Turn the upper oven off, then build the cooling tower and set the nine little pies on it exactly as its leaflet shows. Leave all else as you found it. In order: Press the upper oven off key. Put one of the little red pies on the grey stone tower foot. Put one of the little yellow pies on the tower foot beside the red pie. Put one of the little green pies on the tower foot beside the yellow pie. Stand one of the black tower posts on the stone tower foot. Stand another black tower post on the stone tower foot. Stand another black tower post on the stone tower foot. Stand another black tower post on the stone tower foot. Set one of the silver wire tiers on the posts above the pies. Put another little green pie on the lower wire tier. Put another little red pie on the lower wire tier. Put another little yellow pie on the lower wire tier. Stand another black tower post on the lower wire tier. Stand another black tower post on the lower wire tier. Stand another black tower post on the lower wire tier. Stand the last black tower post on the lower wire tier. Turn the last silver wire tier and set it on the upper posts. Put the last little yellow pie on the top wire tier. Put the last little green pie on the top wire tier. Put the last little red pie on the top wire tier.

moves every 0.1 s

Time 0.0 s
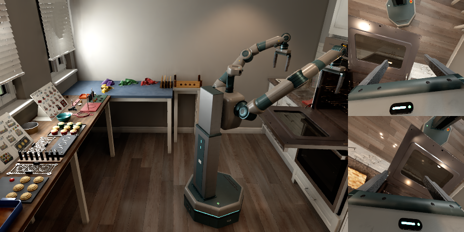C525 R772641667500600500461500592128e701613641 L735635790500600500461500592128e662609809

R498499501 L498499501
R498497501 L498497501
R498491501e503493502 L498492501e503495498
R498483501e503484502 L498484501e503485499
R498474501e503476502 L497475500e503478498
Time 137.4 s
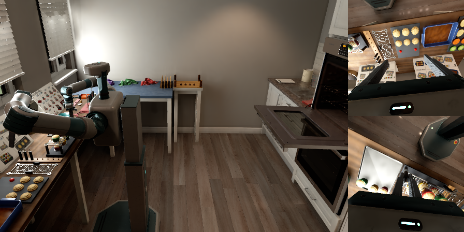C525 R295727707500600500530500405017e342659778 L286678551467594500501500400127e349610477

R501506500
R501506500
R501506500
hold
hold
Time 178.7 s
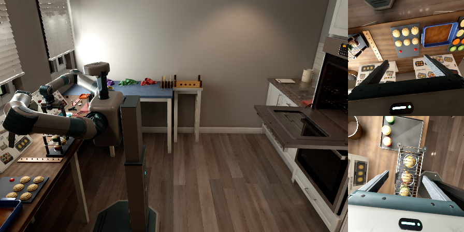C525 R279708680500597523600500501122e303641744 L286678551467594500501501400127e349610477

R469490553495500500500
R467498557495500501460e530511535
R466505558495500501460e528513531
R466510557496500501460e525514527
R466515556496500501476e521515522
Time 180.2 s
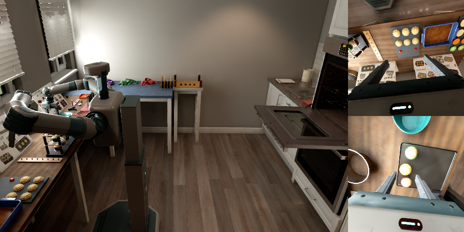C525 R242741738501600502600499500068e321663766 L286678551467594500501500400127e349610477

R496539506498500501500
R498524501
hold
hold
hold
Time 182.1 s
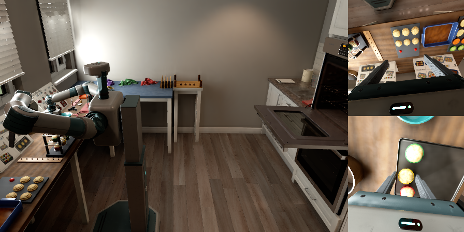C525 R242760738500600499600500500068e320672765 L286678551467594500501500400127e349610477

hold
R501499499500500500484
R501499499
hold
hold
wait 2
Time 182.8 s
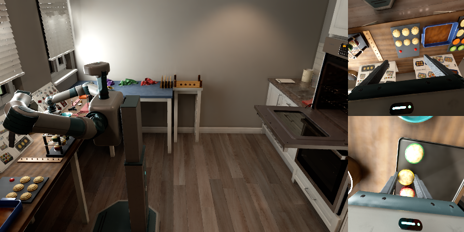C525 R242761738500600499600500500054e320672765 L286678551467594500501500400127e349610477

R501490500
R501478499e501489501
R502461496e501481502
R505448492
R508439485
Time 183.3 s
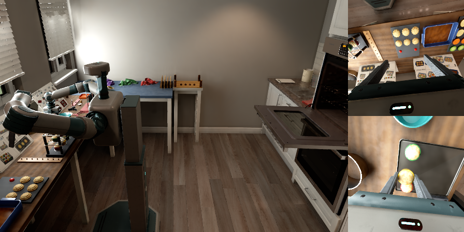C525 R242748737500600499600500500054e321667766 L286678551467594500501500400127e349610477

R511436479
R515438471
R519443464e500476499
R522448457
R524453452
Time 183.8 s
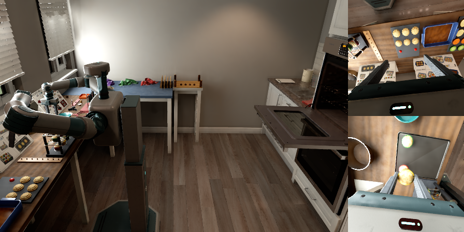C525 R249725723500600500600500500054e323658767 L286678551467594500501500400127e349610477

R526459447
R528464444
R529469442e486484487
R530473440e483484484
R530477439e481485482
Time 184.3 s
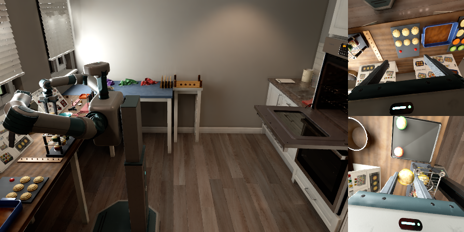C525 R260711701500600500600500500054e319651763 L286678551467594500501500400127e349610477

R531480437e478484478
R531483437
R532486436
R532489436
R532491436
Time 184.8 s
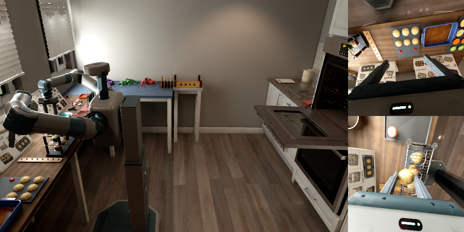C525 R272705675500600500600500500054e310645753 L286678551467594500501500400127e349610477

R531494438e471486462
R529496442
R524497453
R519498465
R511499480
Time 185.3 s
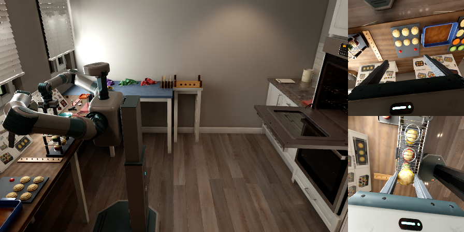C525 R282704655500600500600500499054e300639739 L286678551467594500501501400127e349610477

R506499491
hold
hold
hold
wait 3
R501499502
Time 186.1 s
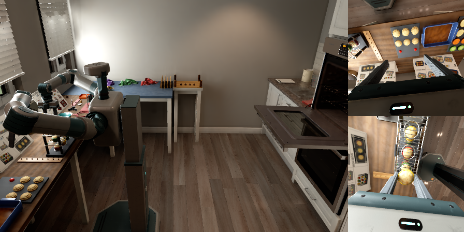C525 R283704653500600499600500500054e299639737 L286678551467594500501501400127e349611477

hold
hold
hold
hold
R501508500
R500516500
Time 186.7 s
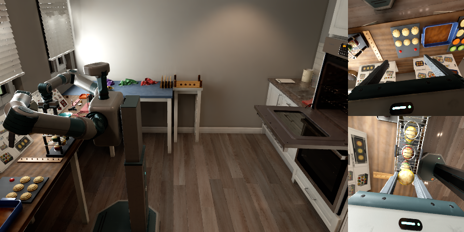C525 R283704653500600499600500500054e299640737 L286678551467594500501501400127e349611477

R500524500
R500527500
R501526501
R502522501500500500510
R502513501
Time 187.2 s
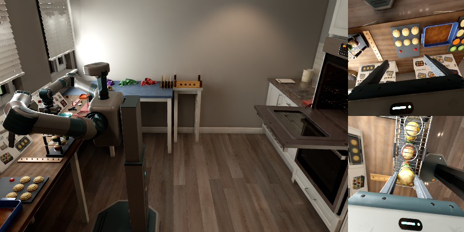C525 R283715653500600499600499500065e297646737 L286678551467594500501501400127e349611477

hold
hold
R501500500
hold
hold
R501489501e501492499
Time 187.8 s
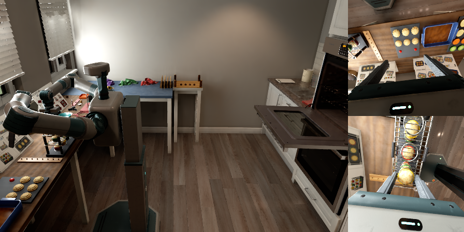C525 R283717653501600499600499500064e297647737 L286678551467594500501501400127e349611477

R500478504500502501500e504485501
R497467512500504501500
R494463523500507500500
R488467539500509500500
R483473553500511500500
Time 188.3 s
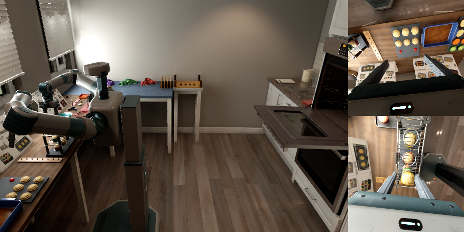C525 R280704662500600499600500492064e302641742 L286678551467594500501501400127e349610477

R479483563500511500500
R477490568500512500500e534504538
R477498569501512500500
R477503569501512500504
R477508569501512500500
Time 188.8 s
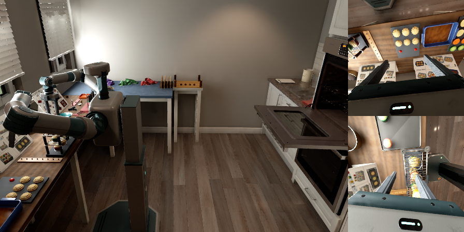C525 R271702686500600499597500477068e316643758 L286678551467594500501501400127e349610477

R477512569501512501500
R477515568501512501500
R478518567501512501500e523512519
R478521566501512501500
R478524565501512501500
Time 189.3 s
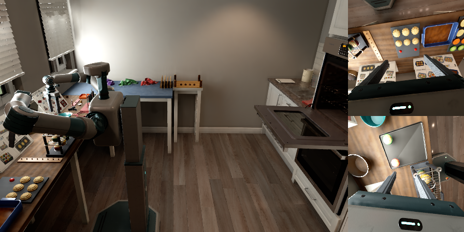C525 R259709717500600499591500459068e326649768 L286678551467594500501500400127e349611477

R478528564501512501500
R479531563501512501500
R480535560501512501500
R480539558501512501500e503513503
R482544554501512501500e497515500
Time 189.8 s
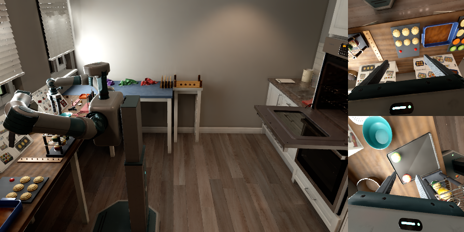C525 R250723742500600499583499444068e330656772 L286678551467594500501500400127e349611477

R483548549501512501500e494517498
R486554541501512501500e493521497
R488555532501511501500e490521495
R492549520501509501500
R496539510501507501500
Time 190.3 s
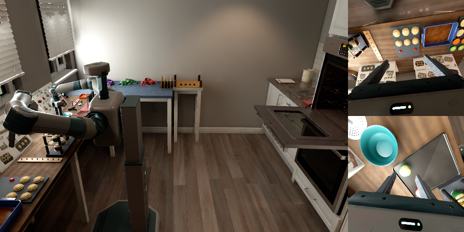C525 R245745757500600500573500431068e328663771 L286678551467594500501500400127e349610477

R499523503
R500511501
hold
hold
hold
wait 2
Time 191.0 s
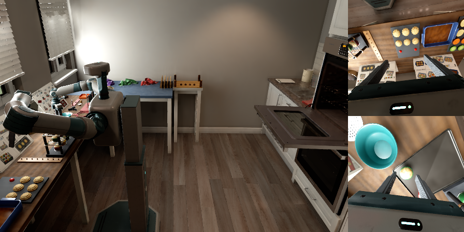C525 R244749758500600500571501430068e328666770 L286678551467594500501500400127e349610477

R501498498
hold
hold
hold
R501505499
R501513499500501500500
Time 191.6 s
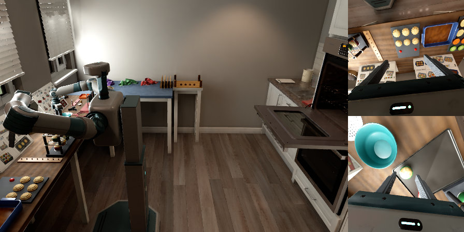C525 R244749757499600500571501430068e328666770 L286678551467594500501500400127e349610477

R501521500
R501525500
R501524500
R501520499500500500500
R501512499
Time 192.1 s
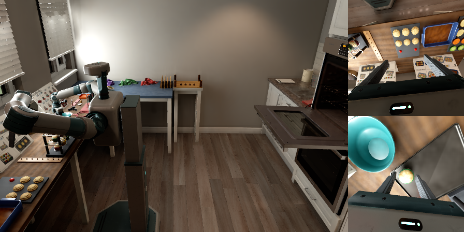C525 R244759757500600500570500429068e327670769 L286678551467594500501500400127e349610477

hold
hold
R501499499500500500484
hold
hold
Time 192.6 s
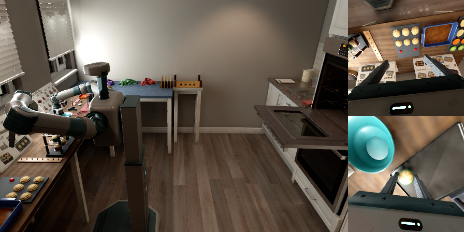C525 R244760757500600500570500429054e326671769 L286678551467594500501500400127e349610477

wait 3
R501490500
R502479499
R503462497e503483503
R504448493
R507439486
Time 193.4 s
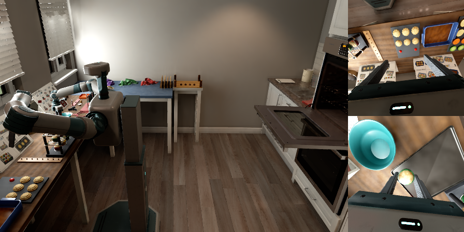C525 R245751757500600500571500429054e328667770 L286678551467594500501500400127e349610477

R510436479
R514438471
R517442464e503478501
R520448458
R522453453
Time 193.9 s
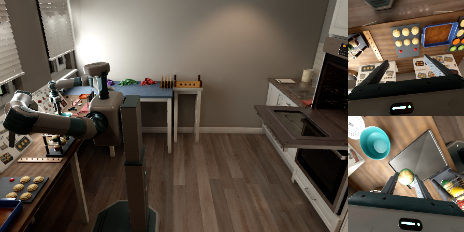C525 R250727745499600500570501429054e331658772 L286678551467594500501500400127e349610477

R524458448
R526463444
R527468442e491486493
R528472440e488486491
R528476439e486484489
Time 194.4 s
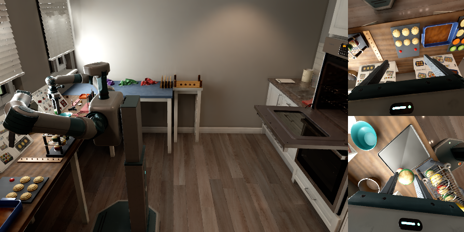C525 R260712723499600501570501429054e330652771 L286678551467594500501500400127e349610477

R529480438
R529483437
R530486436
R530488435
R530491435e472487476
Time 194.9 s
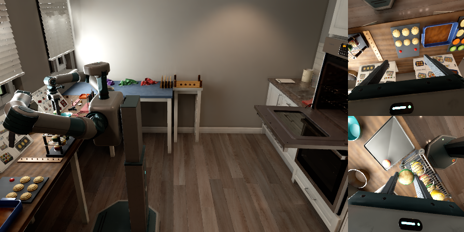C525 R272705697499600501570501429054e323646765 L286678551467594500501500400127e349610477

R529493437e471485473
R527495442e471486471
R522497452e475490475
R517498464e481492480
R511499479
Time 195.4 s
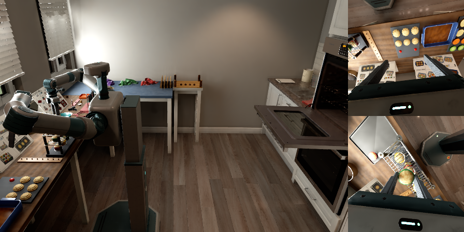C525 R281703677499600501570501429054e312641754 L286678551467594500501500400127e349610477

hold
hold
hold
hold
hold
hold
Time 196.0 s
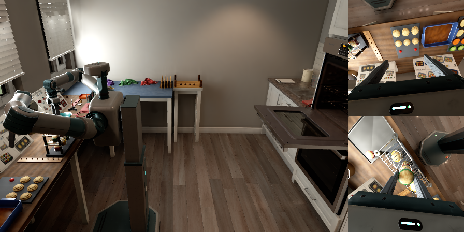C525 R283703673500600500570500429054e311640753 L286678551467594500501500400127e349610477

hold
hold
R502500501
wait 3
R500507499
R499516499
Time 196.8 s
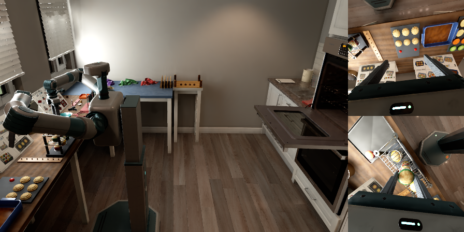C525 R283704673500600500570500429054e311641753 L286678551467594500501500400127e349610477

R498525499
R499528499
R500526500
R501521500500500500510
R502514500
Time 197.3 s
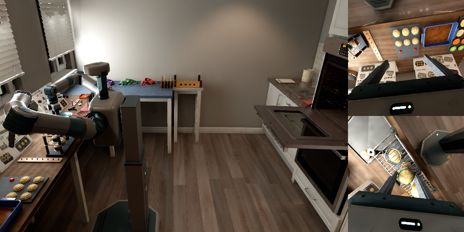C525 R282715673500600500570500429064e310646753 L286678551467594500501500400127e349610477

hold
R501502500
hold
hold
R501489500
R501479501
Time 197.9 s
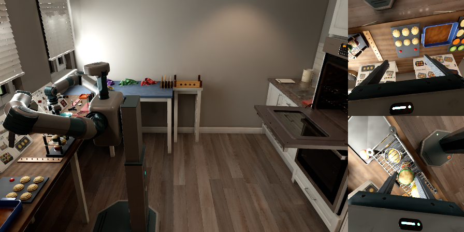C525 R282715673500600500570500429064e309647753 L286678551467594500501500400127e349610477

R500471502
R497471507
R488476518e510490508
R479483531
R469493543
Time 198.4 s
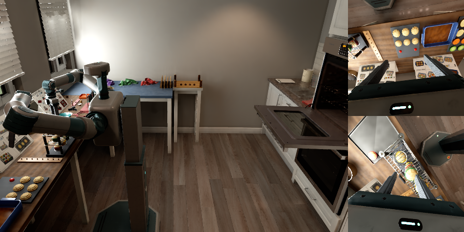C525 R277705679500600500570500429064e313643755 L286678551467594500501501400127e349610477

R464503551500500500504
R461512555
R461519556
R462525554500500501500e511516512
R464531552
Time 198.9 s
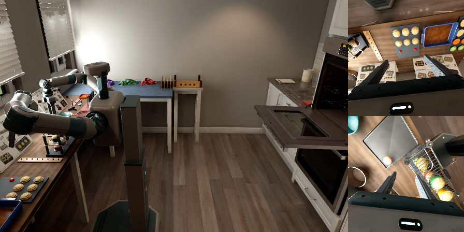C525 R261712701501600499571499429068e319649762 L286678551467594500501500400127e349610477

R465537549
R468543545
R471550540
R475555535
R481559527e494524497
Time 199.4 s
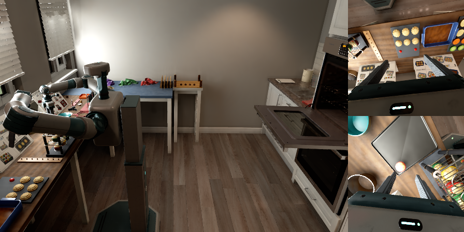C525 R248731718501600499570499429068e320658764 L286678551467594500501500400127e349610477

R486559520e495523497
R492551512e494520495
R496540506
R499524501
hold
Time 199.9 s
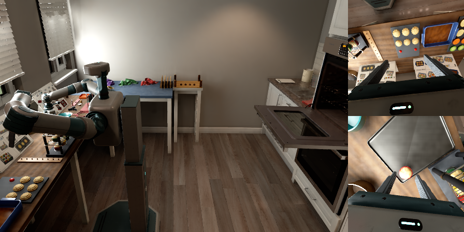C525 R245749722501600499571499429068e318665763 L286678551467594500501500400127e349610477

hold
hold
R501499500
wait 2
R501511501500499500500
R500522502
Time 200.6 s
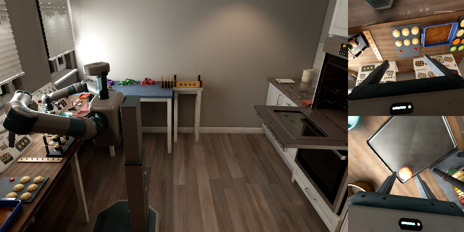C525 R245751722500600499571500429068e318666763 L286678551467594500501500400127e349610477

R500530502
R500530501
R501521500
R502511500501500501500
hold
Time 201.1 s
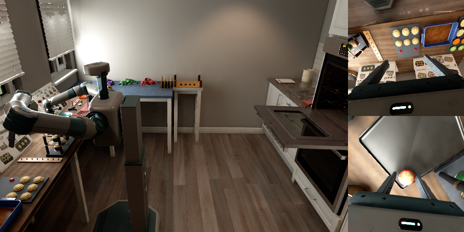C525 R245761723500600500571500430068e317671762 L286678551467594500501500400127e349610477

R501499500500500501484
R501499500500500500500
hold
hold
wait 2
R501490500
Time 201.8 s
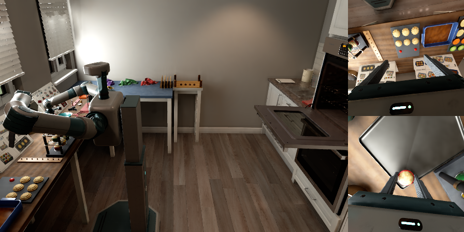C525 R245761723500600500571500430054e317671762 L286678551467594500501500400127e349610477

R501479500e499490500
R501461499e501480502
R502447498
R505437496
R508432494
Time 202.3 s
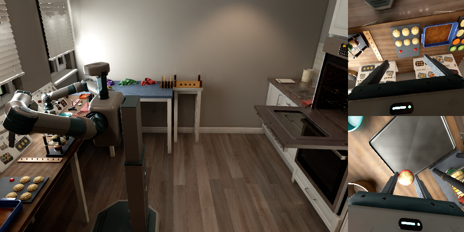C525 R245746723500600500571500430054e319664764 L286678551467594500501500400127e349611477

R513432490
R518433487
R524436481e507474503
R530440476e508474503
R537447471e507476502
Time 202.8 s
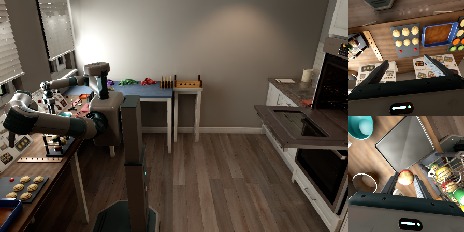C525 R252719717499600500571501430054e323653766 L286678551467594500501500400127e349610477

R542455466
R547464463
R550472460
R552482459
R550488461
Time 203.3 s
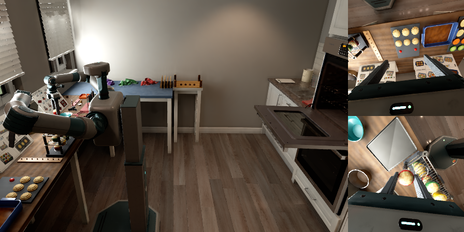C525 R271704702499600500571501430054e325647767 L286678551467594500501500400127e349610477

R542495467e497492496
R531499475
R519500485
hold
R505500497
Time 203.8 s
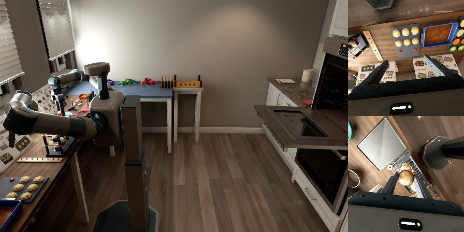C525 R282704693499600500571501430054e325645766 L286678551467594500501500400127e349610477

hold
hold
hold
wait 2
R501507500
R501516500
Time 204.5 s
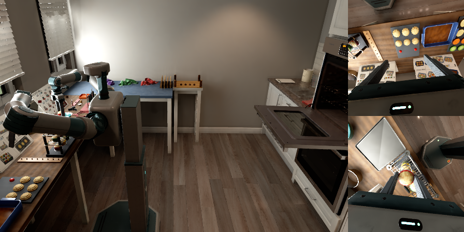C525 R283704692500600500571500430054e325645766 L286678551467594500501500400127e349610477

R501525500
R501528500
R501526500
R501522500500500500510
R502514499
